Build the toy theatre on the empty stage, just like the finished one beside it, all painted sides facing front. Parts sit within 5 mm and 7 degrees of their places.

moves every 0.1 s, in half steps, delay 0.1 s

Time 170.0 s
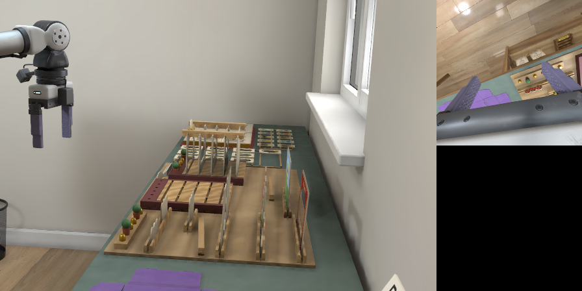C512 R410568570499600500526500597110e348524506

hold
B503502502
B512508508
B525516516
B538525524
B547532530
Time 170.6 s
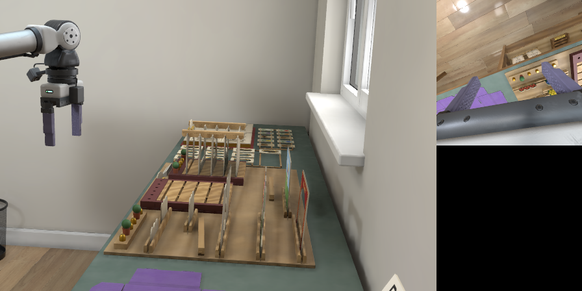C512 R424568580499600500521500598110e361524512

B552536534
B554537536
B552535535
B547532531
B539527526
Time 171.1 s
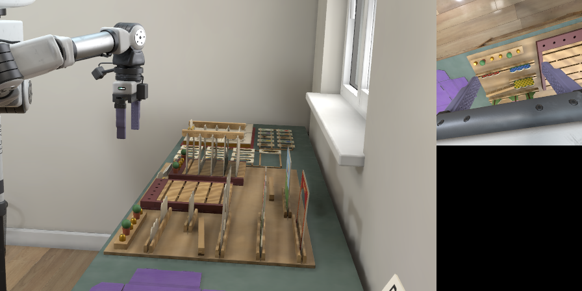C512 R453568607499600500510500599110e401524534

B529519519
B516510511
hold
hold
hold
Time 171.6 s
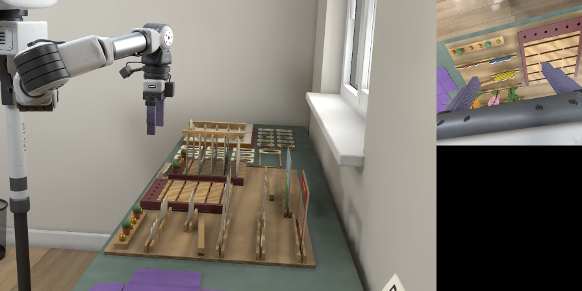C512 R461568616499600500507500600110e413524542

hold
hold
hold
hold
R511516494500516500460
R524532486500534500460
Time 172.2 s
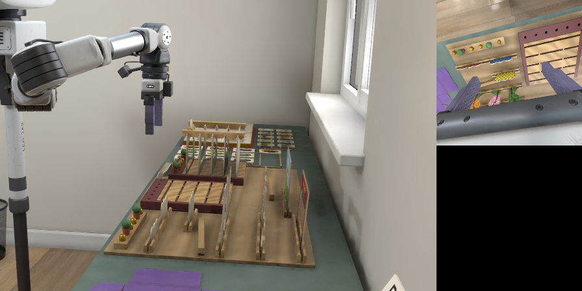C512 R461568616499600500507500600110e413524541

R534544481500554500460
R538548481500568500460
R538550481500578500460
R536548483500582500460
R536546483500582498460
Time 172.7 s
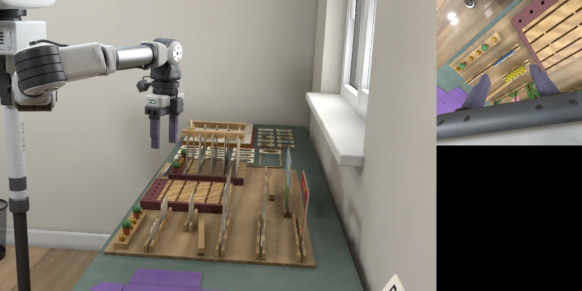C512 R471581611499600500564501577065e414524542

R534544483500582498460
R536544481502582498469
R536546481502582498500
R539552478500580500500
R543556478500574500500
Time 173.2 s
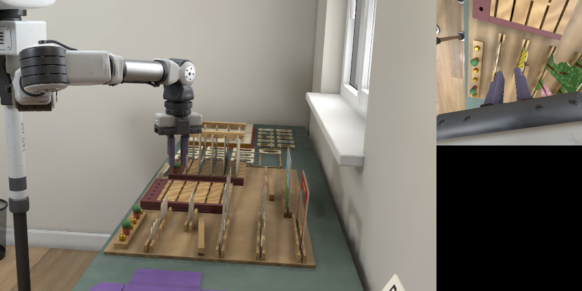C512 R479591607500600500597500523020e417524543

R541554478500550500500
R532544483500526498500
R519524489
hold
R502500500
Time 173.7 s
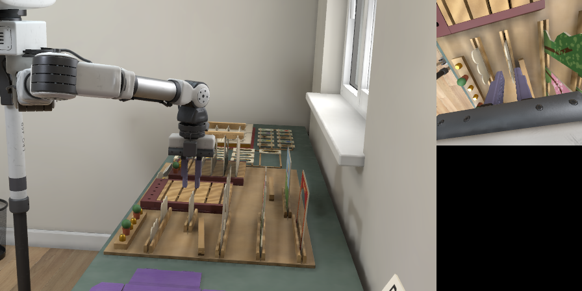C512 R487602603500600500600500492020e420528543

R500500500500500500500
hold
hold
R499520504
R499540506
R499552504
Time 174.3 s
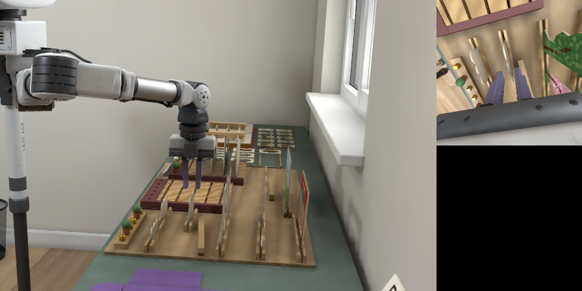C512 R487605603500600500600500492020e421530543

R500546502
R500530500
hold
hold
hold
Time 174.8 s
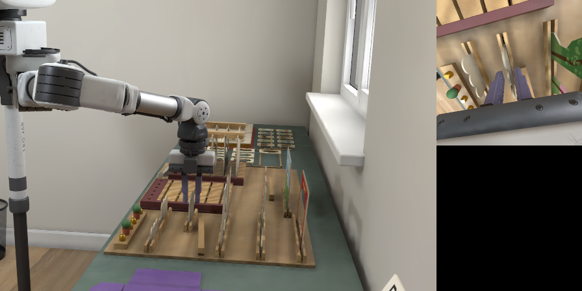C512 R487612604500600500600500492020e422533543

hold
R500500500500500500480
hold
hold
hold
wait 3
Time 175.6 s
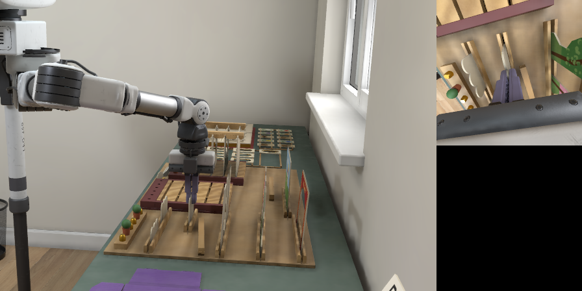C512 R487612604500600500600500492003e422533543

hold
R500480500
R500460502
R502444516
R507444535498500500500
R515462565496500501500
R518482588494500501500
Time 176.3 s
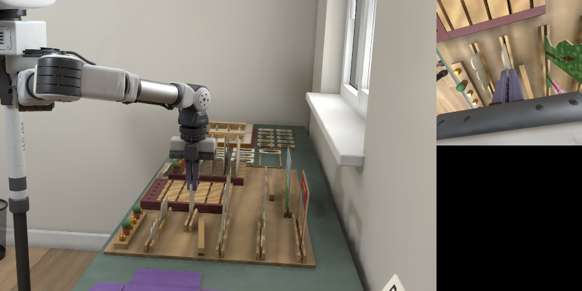C512 R488601610500600499600500492003e426527547

R523496604492500501500
R521500608492500501500
R521500608492500499500
R521500606492500499500
R522500602492500501500
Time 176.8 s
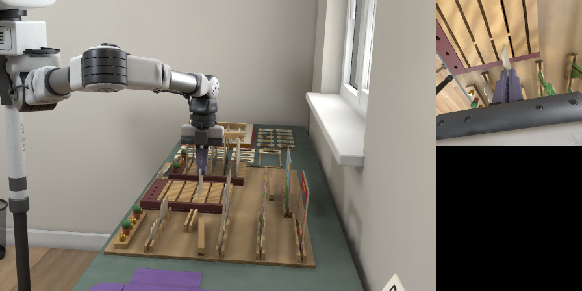C512 R493600634499600492600500492003e448524565

R519500594494500501500
R515500577
R509502553
R506508527
R503514510
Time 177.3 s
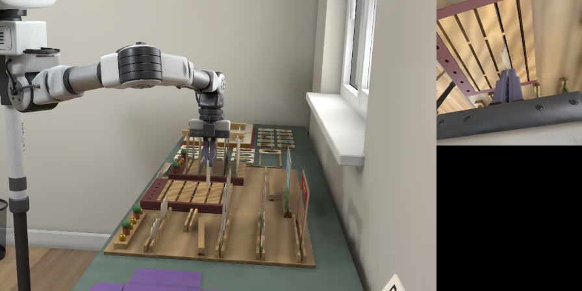C512 R497600653499599488600500492003e459525580

R500512500
hold
hold
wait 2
R500504502
R500510502
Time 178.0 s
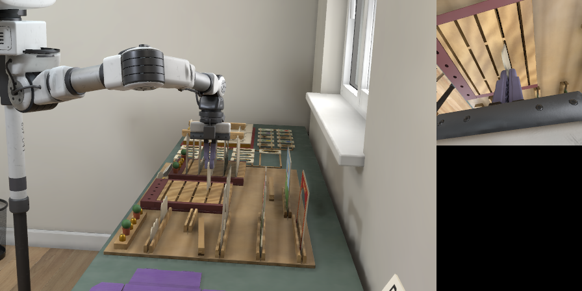C512 R497602653499599489600500492003e460526580

R500516502
R500518502
R501514506
R501508508
R501510504508498501500
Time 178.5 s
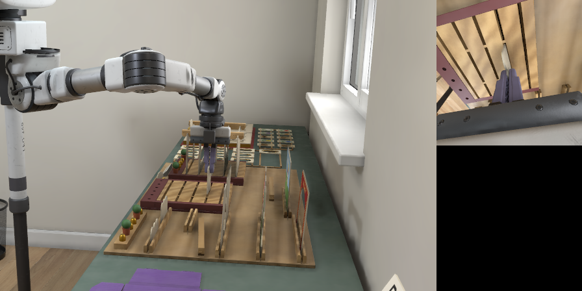C512 R497606654499599488600500492003e461528581

R499516496516498500500
R499522490520500499500
R499522490516500498500
R499514494
R500506498502500500500
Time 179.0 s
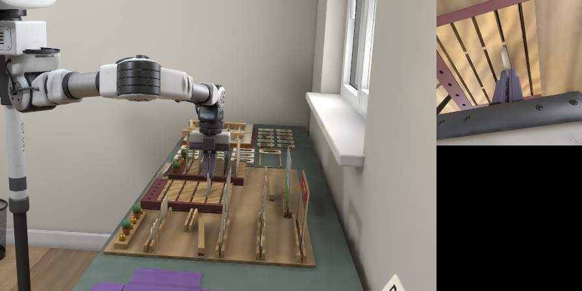C512 R497610653500600500600500493003e457533574

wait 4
R500500498
hold
hold
R500500498498500500518
hold
hold
hold
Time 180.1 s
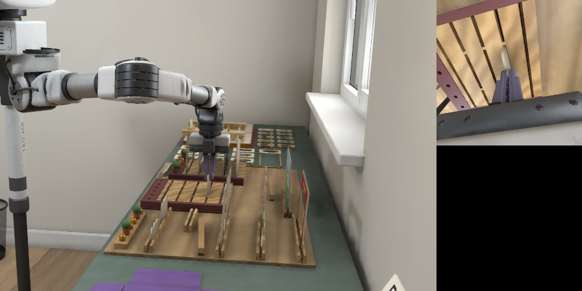C512 R497610653500600500600500493003e457533573

hold
hold
hold
hold
hold
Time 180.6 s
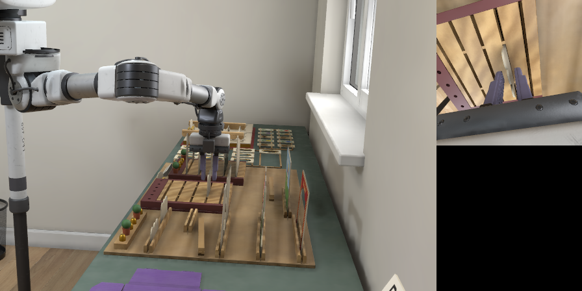C512 R497610653500600500600500493021e457532574

hold
R500480500
R497458496
R489448481
R479454463
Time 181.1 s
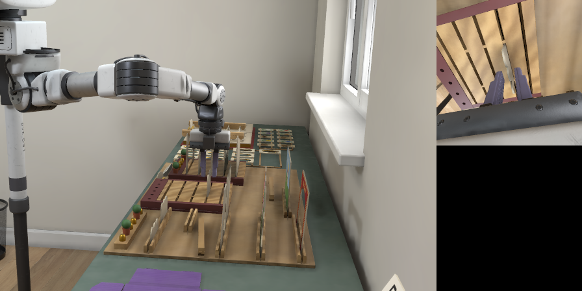C512 R496605652500600500600500493021e456529572

R465476434
R452498414
R444512401
R443514399
R443514399
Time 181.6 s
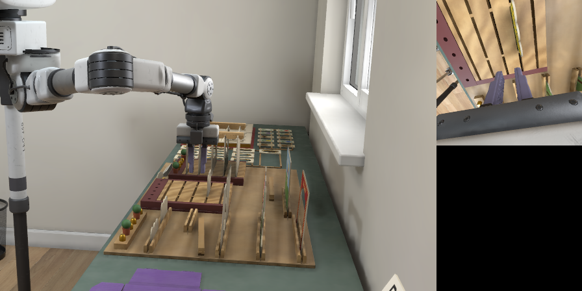C512 R484602631500600500600500493021e438526555

R443514399
R444514403498500502500
R447514408
R459510427
R471506450
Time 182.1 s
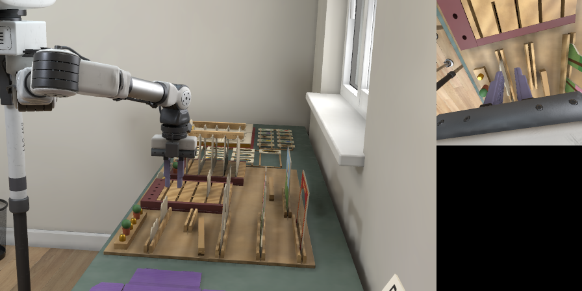C512 R472605609499600500600501493021e414526541

R484504474
R495502491
hold
hold
hold
